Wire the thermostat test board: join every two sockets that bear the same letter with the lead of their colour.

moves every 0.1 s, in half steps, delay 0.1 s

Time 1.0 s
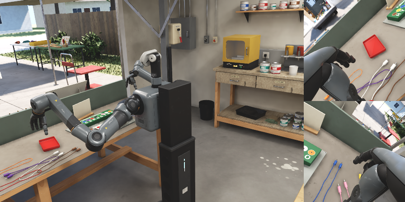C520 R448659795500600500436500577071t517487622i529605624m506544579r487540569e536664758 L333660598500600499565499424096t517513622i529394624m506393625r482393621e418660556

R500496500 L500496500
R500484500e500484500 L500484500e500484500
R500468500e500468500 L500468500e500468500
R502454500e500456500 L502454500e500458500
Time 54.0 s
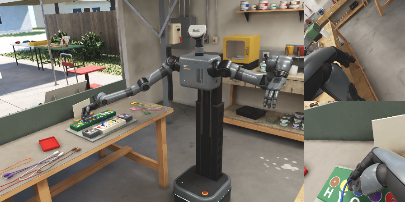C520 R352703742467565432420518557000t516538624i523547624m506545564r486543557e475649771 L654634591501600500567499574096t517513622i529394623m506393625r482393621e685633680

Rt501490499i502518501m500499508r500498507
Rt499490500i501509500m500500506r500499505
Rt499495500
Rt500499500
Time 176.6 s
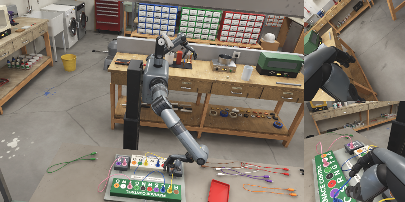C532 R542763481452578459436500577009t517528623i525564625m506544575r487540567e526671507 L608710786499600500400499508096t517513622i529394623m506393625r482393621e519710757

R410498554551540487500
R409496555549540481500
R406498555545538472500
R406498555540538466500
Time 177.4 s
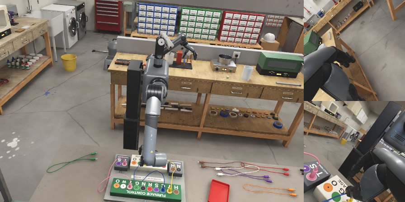C532 R504763507484591538473459587009t517528623i525564625m506544575r487540567e516656513 L609710786499600500400499508096t517513622i529394623m506393625r482393621e519710757

R404502561506538448500
R406504563499536448500
R406504563490536448500
R410504564485534452500
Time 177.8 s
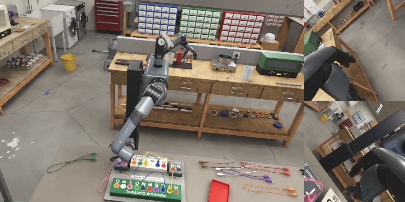C532 R485763521530585543483461590009t517528623i525564625m506544575r487540567e514659512 L608710786499600500400499508096t517513622i529394623m506393625r482393621e519710757

R420504554481530459500e480582476
R435504545481524469500e464572487
R444502540485520475500e457556496
R462502528488514483500e463538501
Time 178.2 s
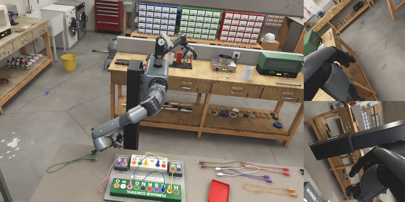C532 R470763532562575523495474596009t517528623i525564625m506544575r487540567e511675507 L609710786499600500400499508096t517513622i529394623m506393625r482393621e519710757

R486502511493506492500
R497500503
hold
hold
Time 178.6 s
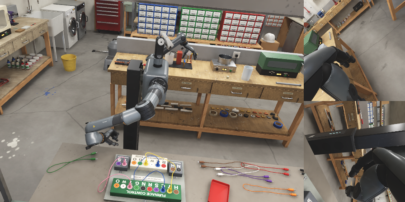C532 R465764536569571515500480598009t517528623i525564625m506544575r487540567e506680508 L608710786499600500400499508096t517513622i529394623m506393625r482393621e519710757

B498500500
B489500500
B475500500
B460500500
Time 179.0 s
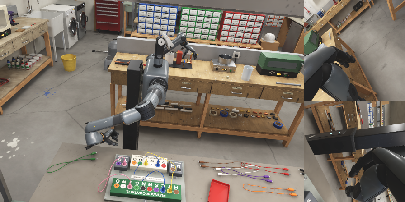C532 R464763536569571515500480598009t517528623i525564625m506544575r487540567e504680508 L608710786499600501400499508096t517513622i529394623m506393625r482393621e517710757

B449500499
B443500499
B444500499
B449500499
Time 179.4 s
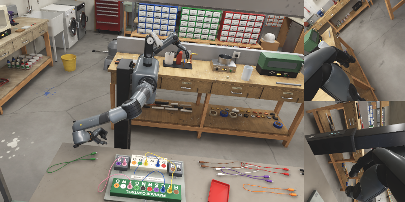C532 R443764538569571515500480598009t517528623i525564625m506544575r487540567e484680509 L587710788499600500400499508096t517513622i529394623m506393625r482393621e497710758

B459500500
B473500500
hold
hold
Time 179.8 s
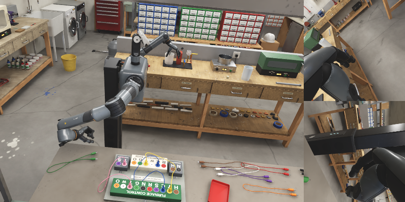C532 R424764539569570515500480598009t517528623i525564625m506544575r487540567e466680511 L568710789500600500400500508096t517513622i529394623m506393625r482393621e479710760

hold
hold
hold
hold
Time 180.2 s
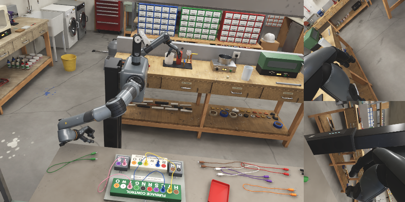C532 R426763539569571515500480598009t517528623i525564625m506544575r487540567e466680511 L570710789499600501400499508096t517513622i529394623m506393625r482393621e479710760

hold
hold
hold
hold
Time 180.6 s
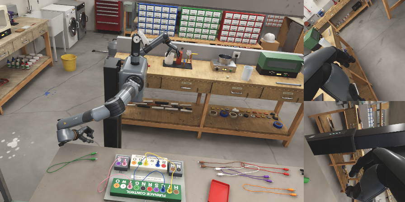C532 R425764539569571515500480598009t517528623i525564625m506544575r487540567e466680511 L569710789499600500400499508096t517513622i529394623m506393625r482393621e479710760

R497544500
R496588499502500501500e471550505
R498606499e469562506
R498598499500500503500
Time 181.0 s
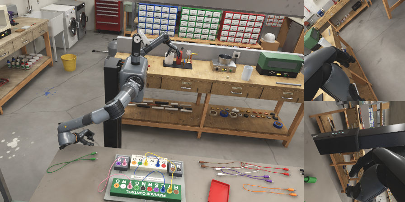C532 R425773539569571515500479598009t517528623i525564625m506544575r487540567e463686511 L569710790499600500400499508096t517513622i529394623m506393625r482393621e479710760

R503562500
R503520500
R500500500
hold
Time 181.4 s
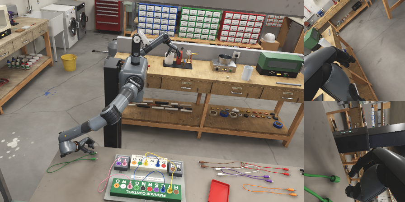C532 R425786539568571516500479598009t517528623i525564625m506544575r487540567e459694513 L569710789499600501400499508096t517513622i529394623m506393625r482393621e479710760

hold
R500502500500494500500
R500506500500486500500
R500510503499478502500
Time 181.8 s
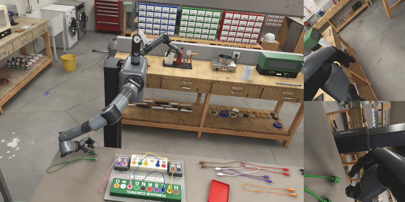C532 R425786539568572516499479598009t517528623i525564625m506544575r487540567e459694513 L569710789499600500400499508096t517513622i529394623m506393625r482393621e479710760

R500512503499470502500
R499512504502468501500
R500514503502468501500
R499510502499476502500
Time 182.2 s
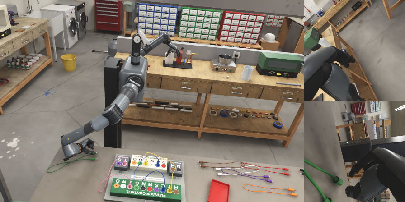C532 R424789540563572529479479596009t517528623i525564625m506544575r487540567e462693512 L569710789499600500400499508096t517513622i529394623m506393625r482393621e479710760

R500506503500484500500
R500502503
R500502500500498500500
R500500500
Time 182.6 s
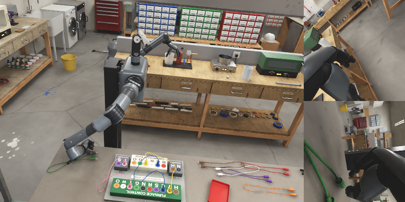C532 R424790541559572537467479592009t517528623i525564625m506544575r487540567e464692511 L569710789499600500400499508096t517513622i529394623m506393625r482393621e479710760

hold
hold
R501504498
R501508498
R502510501
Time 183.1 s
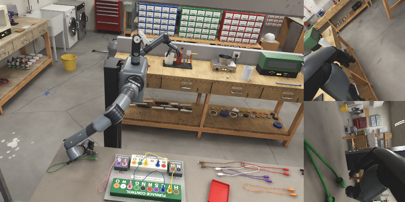C532 R424791541558572537467479592009t517528623i525564625m506544575r487540567e464692511 L569710789499600500400499508096t517513622i529394623m506393625r482393621e479710760

R500512500
R500512500
R500512500
R500512500
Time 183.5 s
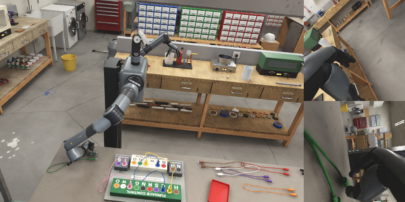C532 R424793541559572537467479592009t517528623i525564625m506544575r487540567e463694511 L569710789499600500400499508096t517513622i529394623m506393625r482393621e479710760

R500512500
R500510500
R500510500
R500500500
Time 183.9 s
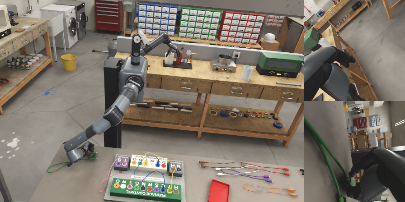C532 R424796541559572537467479592009t516529623i525564625m506544575r487540567e463696512 L569710789499600500400499508096t517513622i529394623m506393625r482393621e479710760

hold
hold
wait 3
R501506498t501501500i500498500
R501512498t500504500i499495500
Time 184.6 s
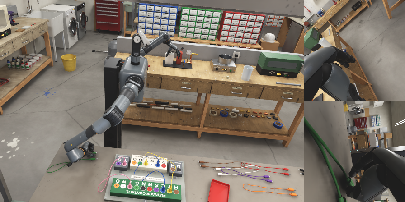C532 R424795541559572537467479592009t517528623i525564625m506544575r487540567e462695512 L569710789499600500400499508096t517513622i529394623m506393625r482393621e479710760

R502514501
R502514501t502503501i500494500
R503514500500498500500t502504501i500494500
Rt502505500i500494500
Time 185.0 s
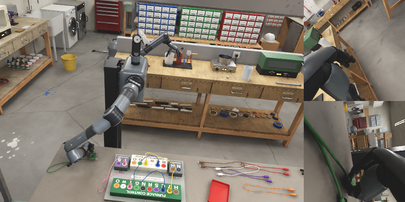C532 R424796541558572537467479592004t515531623i525561625m506544575r487540567e462696512 L569710790499600500400499508096t517513622i529394623m506393625r482393621e479710760

Rt502502500
R505512497t502508498i499491497m500500499r500500499
R505490497t503515495i499485493m500500497r500500497
R509462495t503520493i498480491
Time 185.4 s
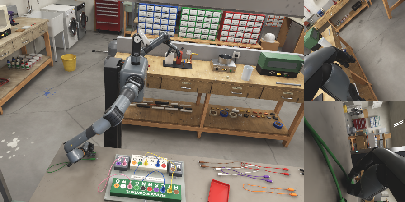C532 R424796541558572538467478592002t515533624i525559626m506544575r487540567e462696512 L569711790499600500400499508096t517513622i529394623m506393625r482393621e479710760

R524426480503494513500t503516494i499484493m500500497r500500497
R547408464506486528500t504510497i499490496m500500497r500500497
R574416447507478542500t505508498m500500497r500500497
R588432435505474551500t505511497i499489496m500500497r500500497
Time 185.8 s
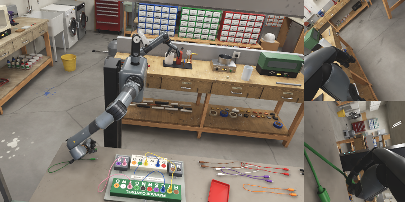C532 R429783537549577542464474590000t514534623i524557625m506544571r487540563e469681510 L569710789500600501400499508096t517513622i529394623m506393625r482393621e479710760

R593442429500472554500t504513496i499487495m500500497r500500497
R592446428493470553500t504515495i499485494m500500497
R592446431486470553500t504517495i499483493m500500497r500501497
R594446432477472551500t504518494i498482492m500500497
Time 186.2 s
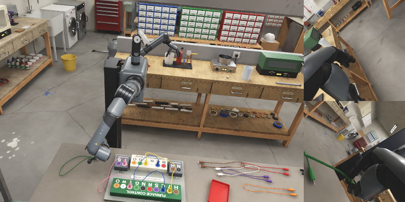C532 R447770523507588546459460582000t515534623i524557625m506544567r487540559e478659515 L569710789499600501400499508096t517513622i529394623m506393625r482393621e479710760

R594452435469472547500
R594462435465470544500m500501498r500501499
R591474435460470537500r500502499
R588486435455472530500
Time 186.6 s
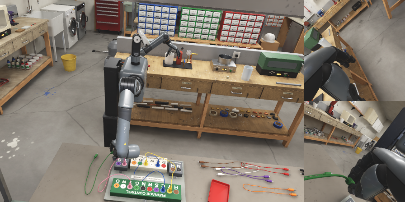C532 R465760508467592523455463581000t514534623i524557625m506544564r487541557e482651519 L569710790499600500400499508096t517513622i529394623m506393625r482393621e479710760

R587494437451472522500t506515495i499485493
R586498438448470517500t506513496i499486495
R585500440444470509500t506515495i499485494
R582504440445472502500t505517494i498483493
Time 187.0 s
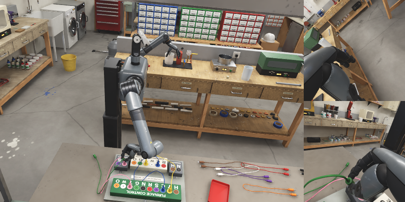C532 R484757492451585482442484580000t514534623i524557625m506545564r486543556e484655517 L569710789499600501400499508096t517513622i529394623m506393625r482393621e479710760

R575522442450472495500t505518494i499482492
R564546449455474492500
R538568469472484493500
R514578489490494497500
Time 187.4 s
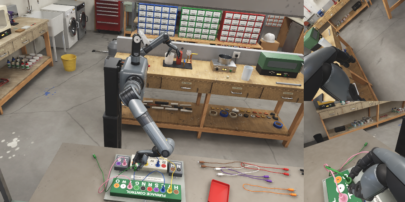C532 R501761479460572443427514567000t515534623i524557625m506545564r486543556e484665512 L569710790499600500400499508096t517513622i529394623m506393625r482393621e479710760

R501568498
R499550502
R497526503t505515495i499484493
R497510503t504510497i499490496
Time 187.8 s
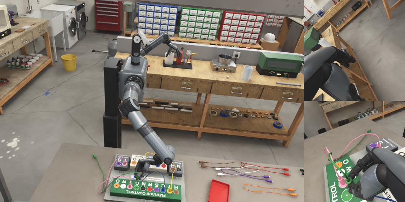C532 R503775477463570439426518565000t514534623i524557625m506545564r486543556e484679509 L569710789499600501400499508096t517513622i529394623m506393625r482393621e479710760

Rt504508498i499491497
hold
Ri499491497
hold
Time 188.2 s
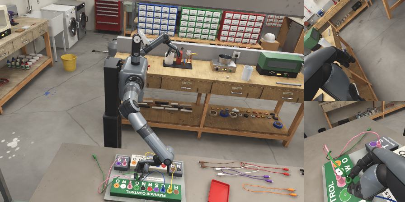C532 R503776477463570439426518565001t515534623i524558625m506545564r486543556e484680509 L569710789499600500400499508096t517513622i529394623m506393625r482393621e479710760

hold
hold
hold
R499502494498500499500
R499504492497500497500
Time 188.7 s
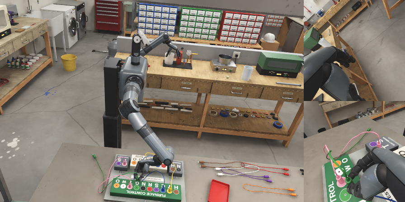C532 R503776477463570439426518565001t516533623i524558625m506545564r486543556e484680509 L569710789499600500400499508096t517513622i529394623m506393625r482393621e479710760

R499504489497500497500
R499504489497500497500
R499504492497500497500
R499504492497498497500
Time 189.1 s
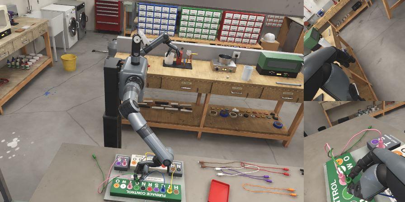C532 R503777475464569437426520565001t516533623i524558625m506545564r486543556e484680509 L569710789499600500400499508096t517513622i529394623m506393625r482393621e479710760

R500504490495498496500
R499504489495500496500
R498504490497500497500
R499504492497500497500
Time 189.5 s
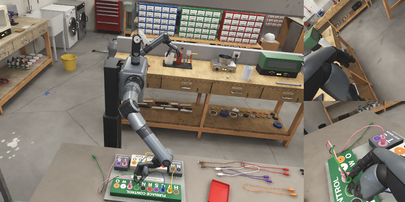C532 R502778473466568435427524564001t516533623i524558625m506545564r486543556e484680509 L569710789499600500400499508096t517513622i529394623m506393625r482393621e479710760

R500504490497500497500
R499506492497500497500
R499508494
R500508497
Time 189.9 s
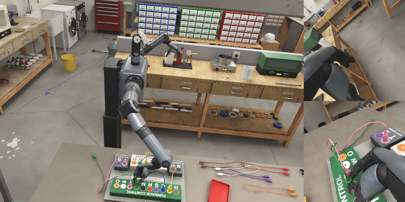C532 R502779471467567434427527563001t516533623i524558625m506545564r486543556e484681509 L569710789499600500400499508096t517513622i529394623m506393625r482393621e479710760

R500506500
R500506503
R502506501
R500506500
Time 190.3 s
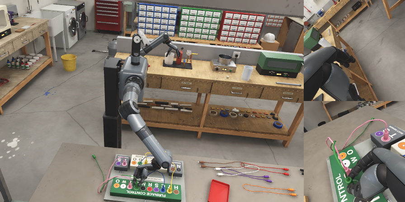C532 R502781471467567433427527563001t516533623i524558625m506545564r486543556e484682508 L569710789499600500400499508096t517513622i529394623m506393625r482393621e479710760

R500500500t501511497i499489496
Rt501512497i499488496
hold
hold
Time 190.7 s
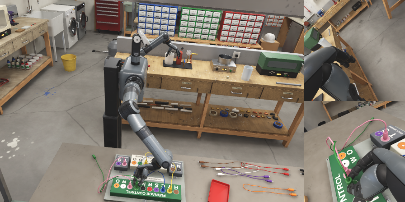C532 R502781471467567433427527563001t515534623i524558625m506545564r486543556e484682508 L569710789499600500400499508096t517513622i529394623m506393625r482393621e479710760

hold
hold
Rt503508498i499491497
hold
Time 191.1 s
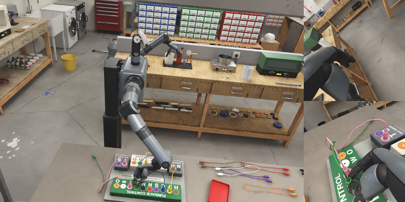C532 R502781471467567433427527563001t514534624i524558625m506545564r486543556e484682508 L569710789499600500400499508096t517513622i529394623m506393625r482393621e479710760

hold
R498502499
R498504499
R500504500
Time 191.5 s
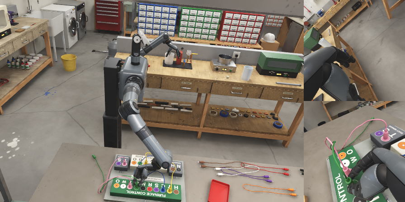C532 R502781471467567433427527563001t515534624i524558626m506545564r486543556e484682508 L569710789499600500400499508096t517513622i529394623m506393625r482393621e479710760

R500506500
Rt503510497i499490496
R500508497t503512496i499488495
R500508497t503514495i499486494
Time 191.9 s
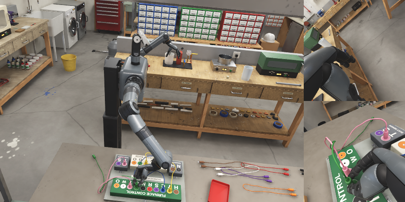C532 R502781471467567433427527563001t515534624i524558625m506545564r486543556e484683508 L569710790499600500400499508096t517513622i529394623m506393625r482393621e479710760

R500510500t503516495i499485494
R500510500t504518494i499484493
R500510497t504519494i499483493
R500508497
